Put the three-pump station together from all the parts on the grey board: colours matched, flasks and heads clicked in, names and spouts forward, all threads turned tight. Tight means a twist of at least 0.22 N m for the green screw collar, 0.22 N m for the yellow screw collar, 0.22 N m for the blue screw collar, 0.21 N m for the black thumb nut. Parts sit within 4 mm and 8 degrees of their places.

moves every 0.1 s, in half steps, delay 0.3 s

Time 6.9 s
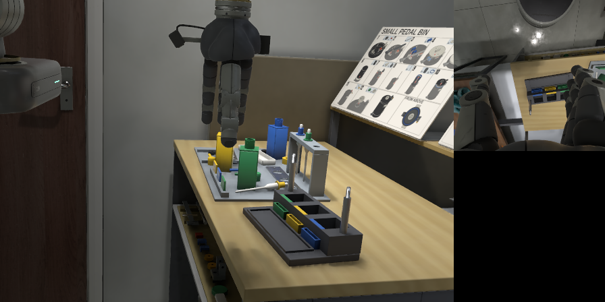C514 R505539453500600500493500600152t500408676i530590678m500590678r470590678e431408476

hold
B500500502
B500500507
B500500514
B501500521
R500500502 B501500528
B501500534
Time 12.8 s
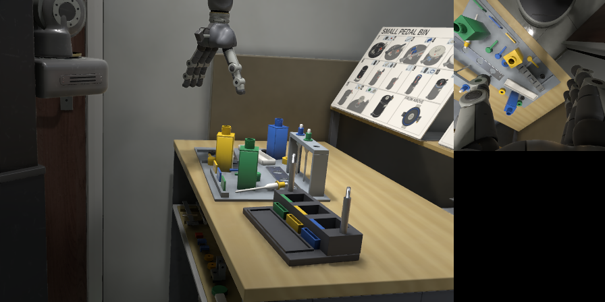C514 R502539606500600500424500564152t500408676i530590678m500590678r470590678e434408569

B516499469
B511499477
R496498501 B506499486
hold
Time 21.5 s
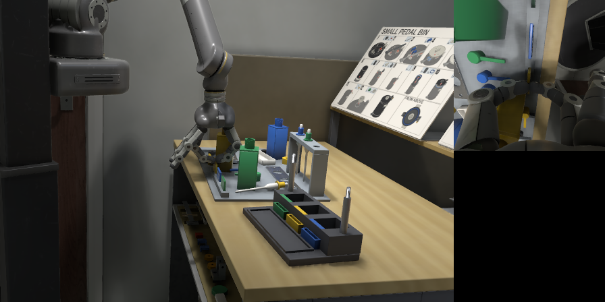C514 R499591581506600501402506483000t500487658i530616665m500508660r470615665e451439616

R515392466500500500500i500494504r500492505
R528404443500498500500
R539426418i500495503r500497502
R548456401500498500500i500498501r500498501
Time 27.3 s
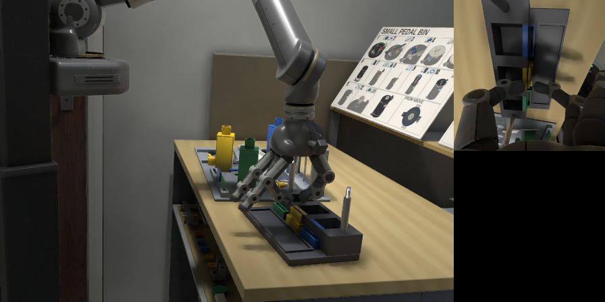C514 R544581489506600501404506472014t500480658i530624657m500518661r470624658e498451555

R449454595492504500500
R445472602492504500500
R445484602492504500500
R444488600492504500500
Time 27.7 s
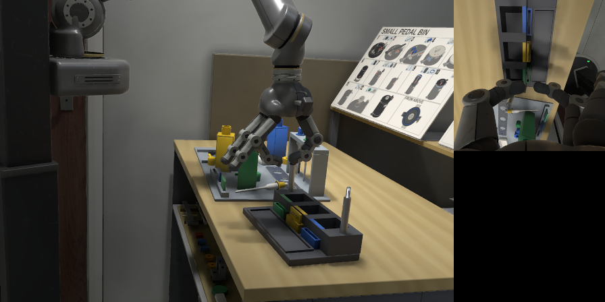C514 R535566504508600495404506474014t500480658i530625657m500518661r470624657e485436571

R448492597490504500500e420472573
R449492595492504500500e419478569
R452492590492504500500e420490573
R452492588492504500500e416498574
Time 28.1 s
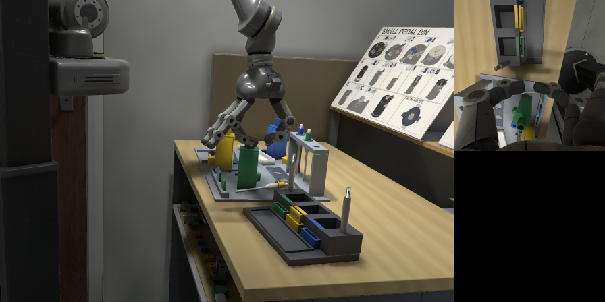C514 R523563526509599488403506476014t500480658i530625657m500518661r470624657e468428589

R453494586492504500500e414494558
R452500588492502500500e415498551
R452508588491502498500
R454530588493504497500
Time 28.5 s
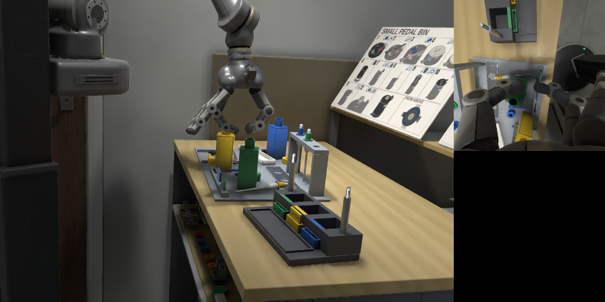C514 R513561546510598482402506479014t500480658i530625657m500518661r470624657e449426604

R456554581494504499500
R469572554494502501500
R486576528
R495560507500500500500
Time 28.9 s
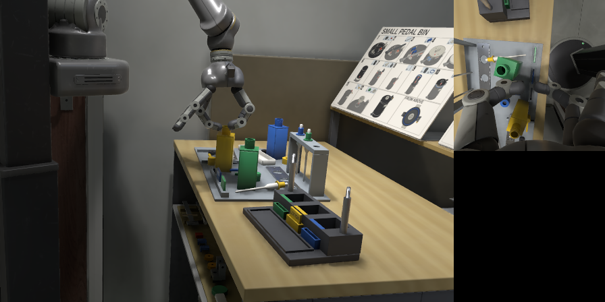C514 R502567564511596475402506481014t500480658i530625657m500518661r470624657e433433618

R500538498
R500520498
R502510500
hold
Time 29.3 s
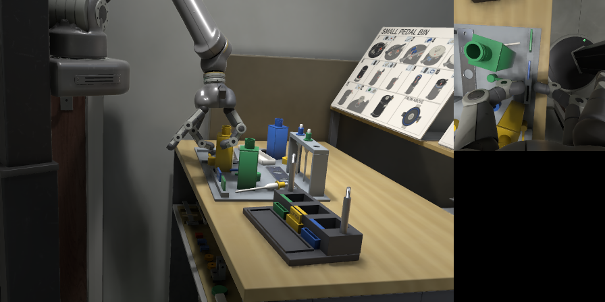C514 R500580567511596473402506481014t500480658i530625657m500518661r470624657e437441624

hold
hold
R501512496
R505526493
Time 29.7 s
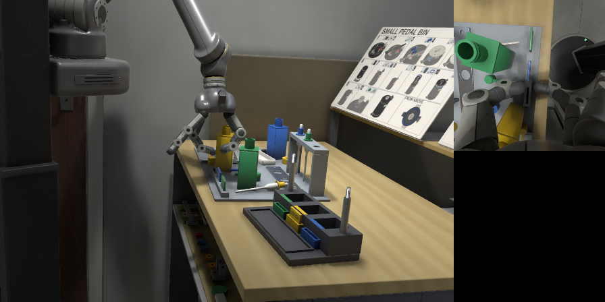C514 R501582567511596474402506481014t500480658i530625657m500518661r470624657e439442623

R506538489
R504540489e547514490
R502532491
R503520493
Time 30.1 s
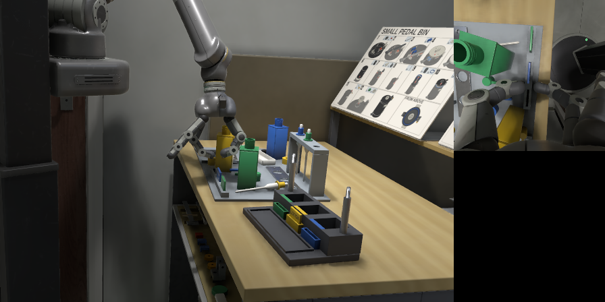C514 R501587566511596474402506481014t500480658i530625657m500518661r470624657e444444623

R501512496
hold
hold
R500500500
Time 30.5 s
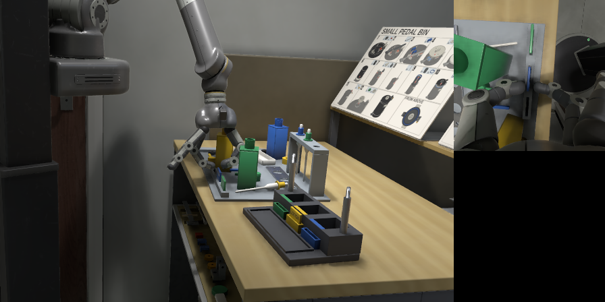C514 R502592565511596474402506481014t500480658i530625657m500518661r470624657e451446621

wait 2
Rt500504500m500495499
Rt500505500
Rm500495500
Rt500504500m500495500
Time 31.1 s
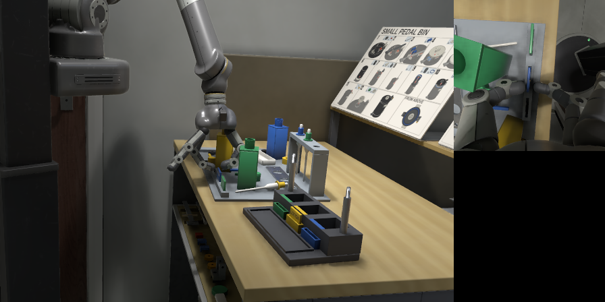C514 R502592564511596474402506481014t500480658i530625657m500518661r470624657e451446621

Rt500503500m500495500
Rt500504500m500495500
Rt500504500m500496500
Rt500504500
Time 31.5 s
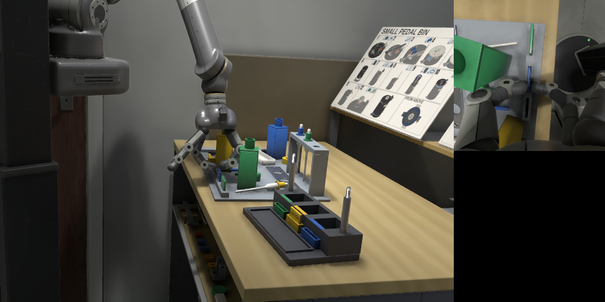C514 R502592564511596474402506481002t500485658i530625657m500511660r470624657e451446621

Rt500500499i500499501m500497498r500499501
Rt500501498i500494505m500495496r500495505
Ri500493506r500493506
R500498500t500504498i500492506m500494497r500492506
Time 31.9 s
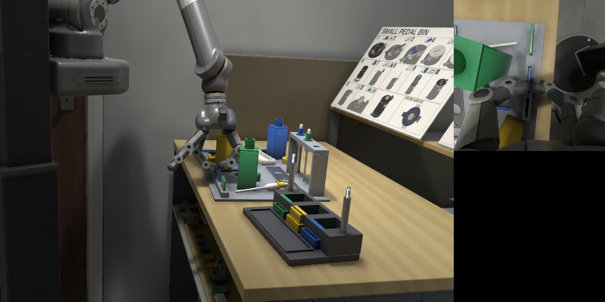C514 R502592564511596474402506481000t500488659i530625657m500509661r470624657e451446621

R500482500i500492506r500492506
R500460500t500503499i500492506m500496499r500492506
R502430498i500492505r500492505
R501406496i500492505m500495497r500494504
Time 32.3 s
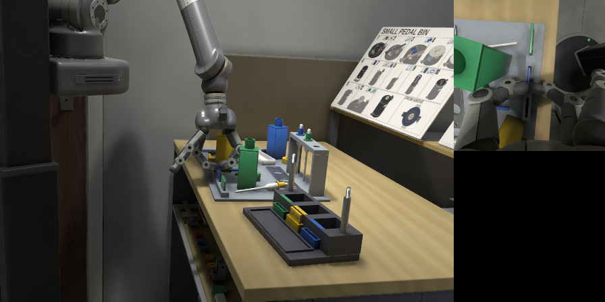C514 R502592564511596474402506481000t500487658i530617663m500508660r470616664e450445621

R504392489t500504498i500493504m500494497r500495503
R510388479i500492504m500493496r500493504
R519394463t500505497i500492504r500493504
R527404447500498500500i500493504m500492496r500493503
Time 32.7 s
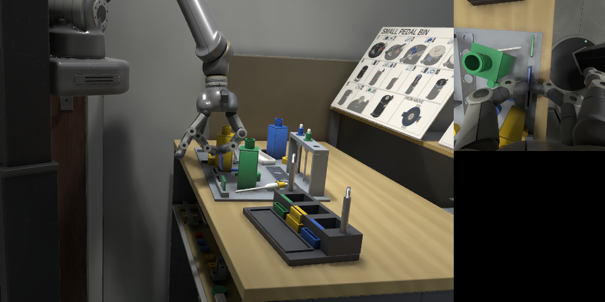C514 R502575564511596474402506481000t500487658i530607670m500508660r470608670e436435619

R539432426500496500500i500495503m500491495r500494503
R547466406498496500500r500495502
R553500396498496500500t500506497i500498501e592512474
R553522398498496500500i500498501r500498501e606540489
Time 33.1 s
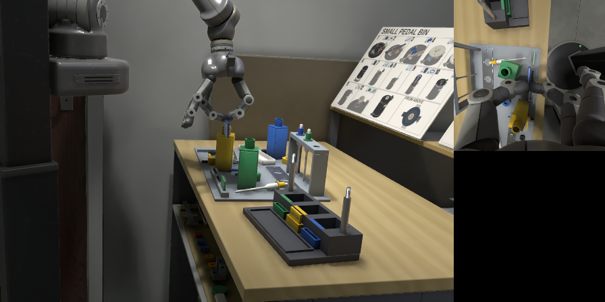C514 R507553555512596475402507480000t500487658i530598675m500508660r470599674e433425611

R550530403498496498500e605536475
R547532406500496498500e600520450
R546532404500496498500
R548532403500496498500
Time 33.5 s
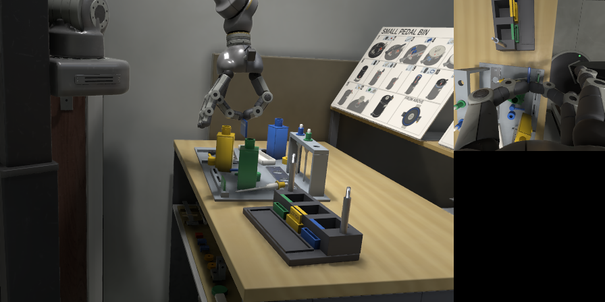C514 R518554533511596475403505477000t500487658i530595676m500508660r470596676e455430605

R549532405500494498500
R550532401500494498500
R551534399500496498500
R551536399500496498500
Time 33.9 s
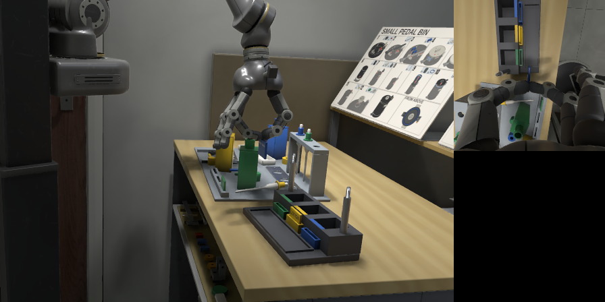C514 R528561512512596475404506474000t500487658i530595676m500508660r470595676e475434589

R552538401500494498500
R548542403
R543546417500496498500
R534550433500496498500
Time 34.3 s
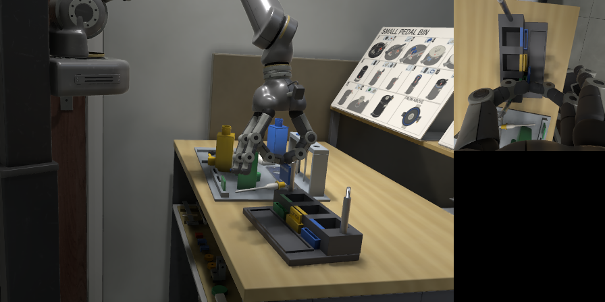C514 R539569490513596476405506470000t500487658i530595676m500508660r470595676e491443571

R524544458
R512536481
R503522497
R500512502t500505497m500493496r500499500
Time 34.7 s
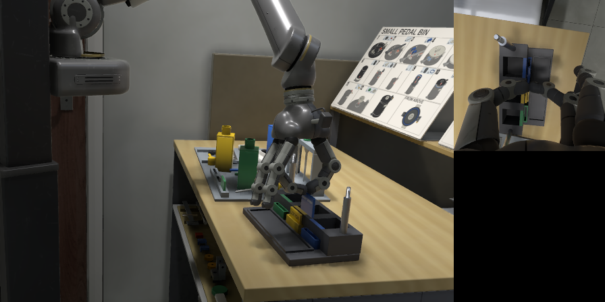C514 R548579473514596476405506468000t500487658i530595676m500508660r470595676e500454558

Rt500503498i500501499m500495498r500501500
Ri500505498r500504498
Ri500507497r500507497
Ri500507497r500507497
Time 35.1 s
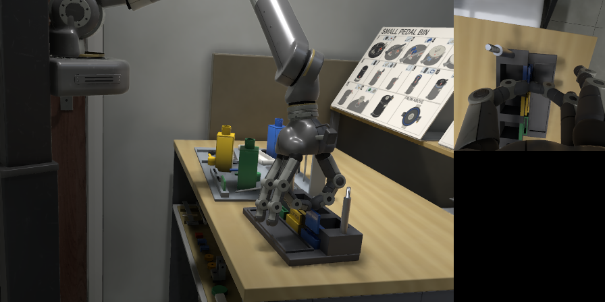C514 R549583472514596476406506468000t500487658i530595676m500508660r470595676e501456556

Ri500504497r500505497
R502502500504500501500
R504502499511502504500
R503506497511502506500i500502499r500502499
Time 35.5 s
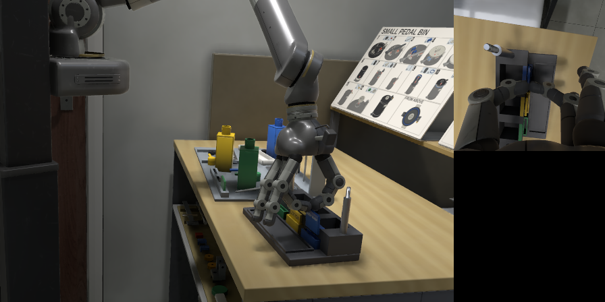C514 R549583472515596476406506468000t500487658i530602673m500508661r470602673e501456556

R502508498507500503500
R500508498504500501500
R502504498
R500506500498500498500
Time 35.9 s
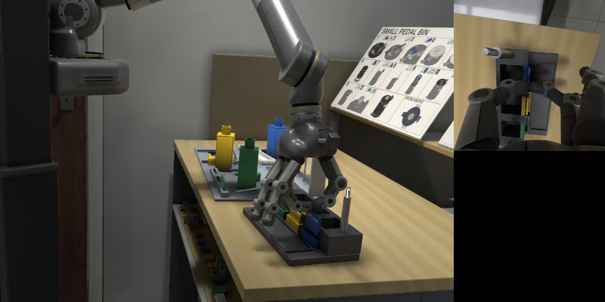C514 R549584471512598482405506469000t500487658i530604671m500508661r470604671e502458553

R498508502491500498500
R499512506489500496500m500495497
R500518508489500496500t500504497i500498501m500494496r500497502
R497522507i500495503m500493496r500494503
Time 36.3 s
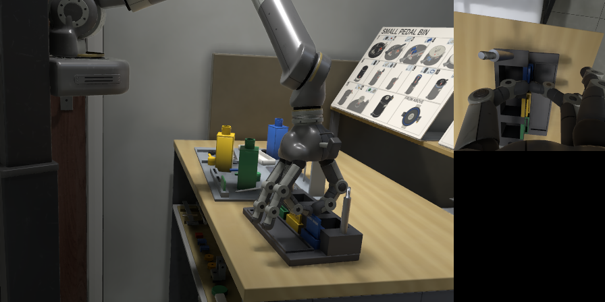C514 R549585471512597481405506469000t500487658i530604671m500508661r470605671e502458553

R497524507498500500500t500505498i500493504m500492497r500494503
R499522506i500494503m500491497r500495503
R501520506t500506498i500495502m500490496r500496502
R500512502m500489495r500496502
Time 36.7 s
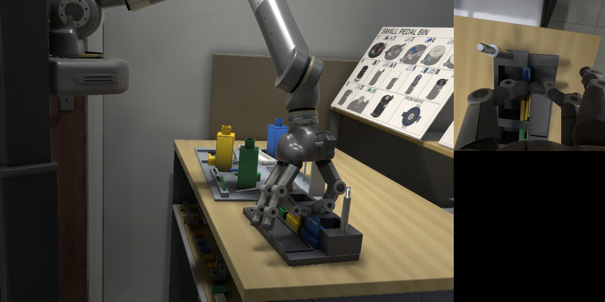C514 R549586471515596475405506469000t500487657i530601673m500509659r470601673e502459556

Ri500498501
hold
Rt500505498m500490495
Rt500504499m500492496r500499500
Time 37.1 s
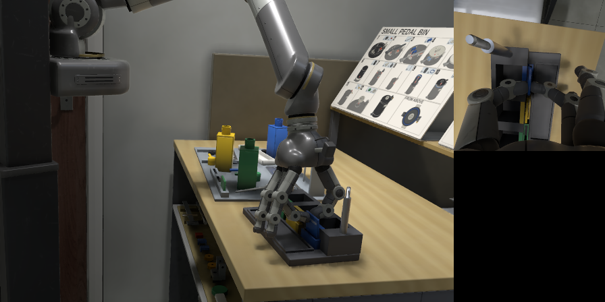C514 R549589472514596475405506469000t500487657i530595676m500510660r470596676e503460556

Rt500502499m500496498
Rt500500499m500500501r500501500
Rt500498500m500501500
Rt500497500m500503500
Rt500496500m500504499
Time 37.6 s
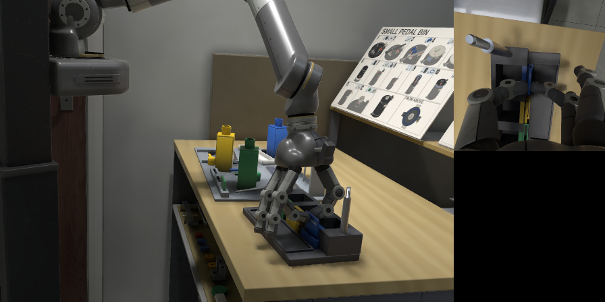C514 R549589472514596475405506469000t500487658i530595676m500510661r470594676e503460556

Rt500494500i500511494m500507499r500510494
Rt500496500i500519489m500505499r500519488
Rt500498500i500520488r500520487
Ri500518488r500517488
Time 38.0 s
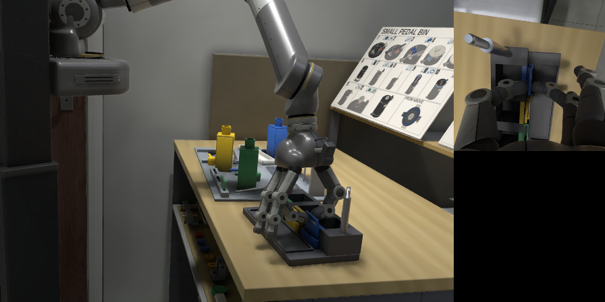C514 R549589472514596475405506469009t500482658i530597675m500515660r470598675e503460556

Ri500511492
Ri500507494r500507495
R498486502r500504497
R494470510r500502498
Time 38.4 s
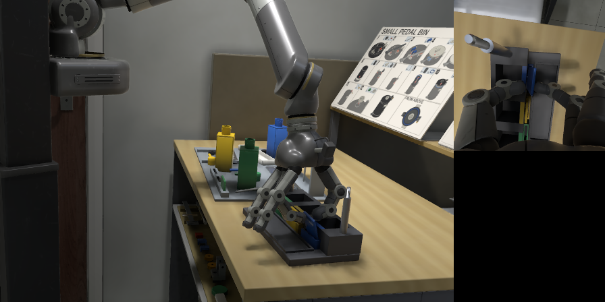C514 R549589472514596475405506469014t500480657i530621660m500518660r470620660e503460556

R482456531
R467450556504502501500i500501499
R452456578509504502500r500501499
R442470592511506504500
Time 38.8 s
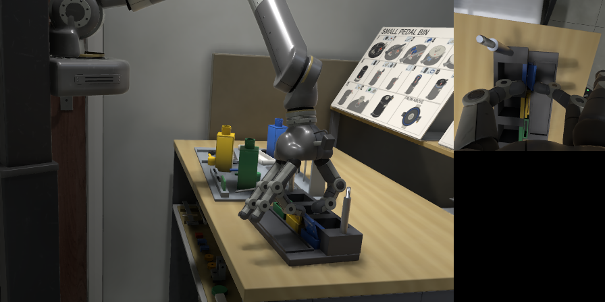C514 R547583475514596475405506469014t500480657i530624657m500518660r470624658e500455559

R439482597511506504500
R440488599513506503500
R438492602513506503500
R438494600513506503500
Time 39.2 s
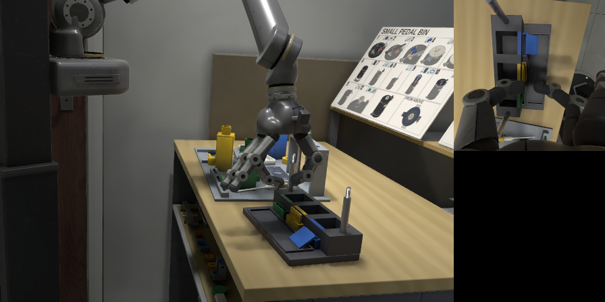C514 R536576494513597481404507472014t500480658i530625657m500518660r470624657e490442570

R438496600513506505500
R438496600513504505500
R440498601513504503500
R440502599513506503500
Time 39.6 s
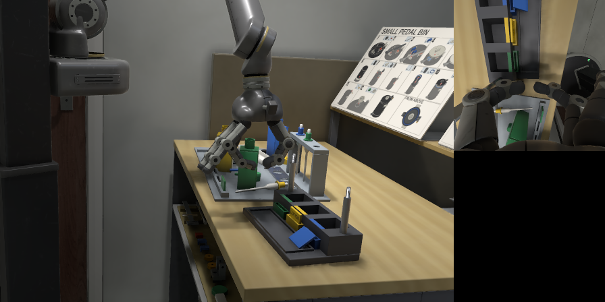C514 R522574516510599490403508477014t500480658i530625657m500518660r470624657e479433579

R446512588511506506500
R455522573509504504500
R471528547507502503500
R486528521
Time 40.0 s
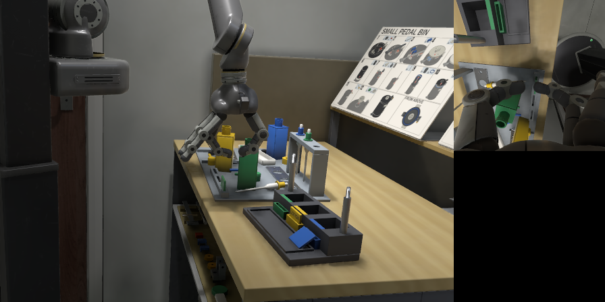C514 R509575537508600498402507482014t500480658i530625657m500518660r470624657e469427586

R495522505
R500512500
hold
R500502500
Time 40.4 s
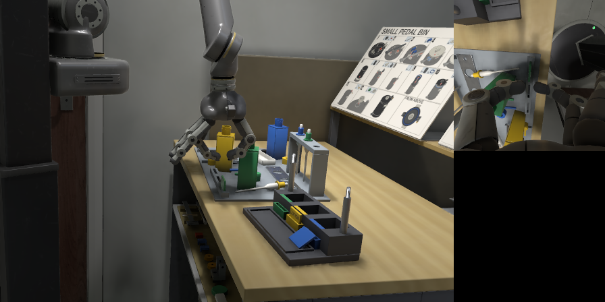C514 R505581544507600501402507483014t500480658i530625657m500518660r470624657e470428587

hold
hold
R500512500
R500528500
